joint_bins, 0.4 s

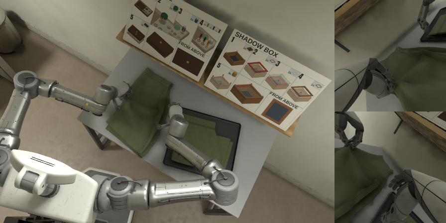R joints 56 93 -86 132 30 -40 74, 536 -361 905, 1 0 -100, 98 18 1, 74, tips 11 6 134, 25 96 135, 7 96 135, -11 97 131. L joints 71 28 -82 110 35 -72 76, 592 -95 888, 0 0 -100, -88 47 0, 0, tips 18 -49 132, 26 -62 136, 6 -61 135, -11 -55 131. Torso joints 707. Base. Camera 42 -335 2322, 34 0 -94, 22 -97 8

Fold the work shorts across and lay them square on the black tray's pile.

129 130 122 127 133 159 85 180 128 129 128 128 127 128 128 128 128 128 127 128 128 128 128 128 128 128 128 0 128 128 127 128 129 127 128 128 128 128 128 128 128 128 128 128
